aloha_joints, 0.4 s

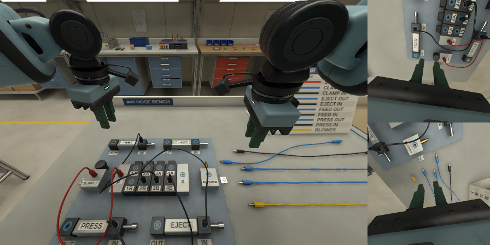R joints 151 40 -97 117 114 -97 -7, 413 -173 203, 3 -11 -99, 99 -12 4, 23. L joints 144 40 -96 100 108 -103 -37, 490 215 198, -3 12 -99, -99 12 4, 23. Torso joints 369. Base. Head -1 41. Camera 212 -1 429, 76 -1 -65, -1 -100 0
[2.516, 0.694, -1.672, 1.752, 1.888, -1.802, -0.642, 0.21, 2.643, 0.690, -1.699, 2.041, 1.996, -1.690, -0.128, 0.21, 0.369, 0.000, 0.000, 0.000, -0.014, 0.711]

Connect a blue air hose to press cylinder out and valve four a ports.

[2.634, 0.609, -1.817, 1.879, 1.868, -1.886, -0.428, 0.21, 2.675, 0.773, -1.825, 2.002, 1.842, -1.925, -0.389, 0.21, 0.367, 0.000, 0.000, 0.000, -0.014, 0.711]
